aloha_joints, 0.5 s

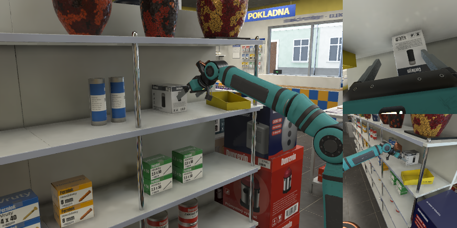R joints 43 0 71 -2 53 3, 597 -515 1318, 58 -59 -57, 71 70 0, 110. Camera 517 920 1510, 11 -97 -19, -99 -11 -2
[0.756, 0.008, 1.247, -0.040, 0.918, 0.048, 1.00]

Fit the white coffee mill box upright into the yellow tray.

[0.709, 0.055, 1.217, -0.095, 0.865, 0.108, 1.00]
